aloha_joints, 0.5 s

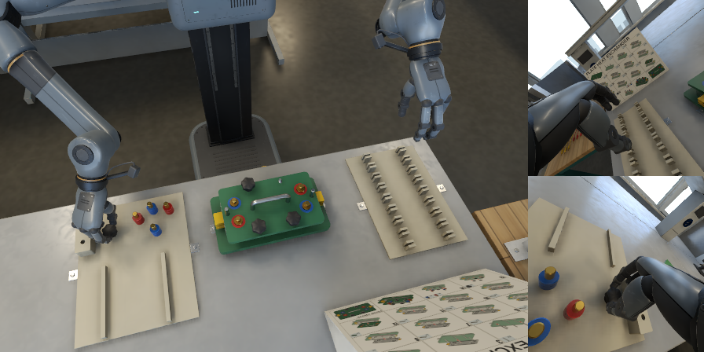R joints 43 86 -80 111 28 -50 100, 551 -398 28, 0 0 -100, 87 -50 0, 12, tips 15 27 124, 25 67 125, 6 44 70, -13 40 62. L joints 33 108 -46 130 50 -38 67, 558 339 239, 18 0 -98, -98 0 -18, 67, tips 16 -5 124, 27 -88 125, 6 -88 125, -13 -40 67. Torso joints 625. Base. Camera 941 -112 803, -50 14 -86, 25 97 2
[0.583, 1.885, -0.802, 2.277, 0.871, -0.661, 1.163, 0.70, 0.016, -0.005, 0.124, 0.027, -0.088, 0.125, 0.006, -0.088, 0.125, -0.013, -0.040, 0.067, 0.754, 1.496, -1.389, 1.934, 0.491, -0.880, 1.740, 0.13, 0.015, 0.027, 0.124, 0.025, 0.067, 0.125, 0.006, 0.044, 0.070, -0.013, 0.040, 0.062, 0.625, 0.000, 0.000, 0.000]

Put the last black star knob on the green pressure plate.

[0.579, 1.883, -0.805, 2.277, 0.860, -0.658, 1.170, 0.70, 0.017, -0.005, 0.124, 0.027, -0.088, 0.125, 0.006, -0.088, 0.125, -0.013, -0.040, 0.067, 0.780, 1.523, -1.394, 1.964, 0.519, -0.890, 1.728, 0.00, 0.019, 0.043, 0.120, 0.024, 0.050, 0.120, 0.006, 0.044, 0.066, -0.013, 0.041, 0.058, 0.627, 0.000, 0.000, 0.000]
